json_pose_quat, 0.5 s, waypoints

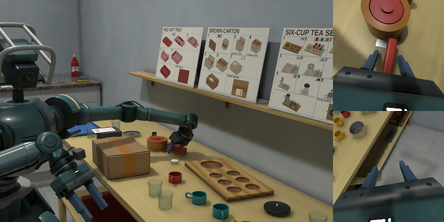R 508 -258 158, 67 -1 -74, -1 -100 0, 60. L 349 694 20, -52 29 -81, 48 88 1, 55. Base. Camera 1024 -1026 616, -38 90 -21, 92 39 1
{"right": {"position": [0.508, -0.258, 0.158], "rotation": [0.002, 0.933, -0.004, 0.359], "gripper": 0.060}, "left": {"position": [0.349, 0.694, 0.020], "rotation": [0.302, -0.234, -0.921, -0.079], "gripper": 0.055}, "base": [0.000, 0.000, 0.000]}

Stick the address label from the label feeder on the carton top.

{"right": {"position": [0.509, -0.228, 0.163], "rotation": [-0.013, 0.930, 0.026, 0.366], "gripper": 0.055}, "left": {"position": [0.383, 0.666, 0.081], "rotation": [0.242, -0.293, -0.918, -0.110], "gripper": 0.052}}
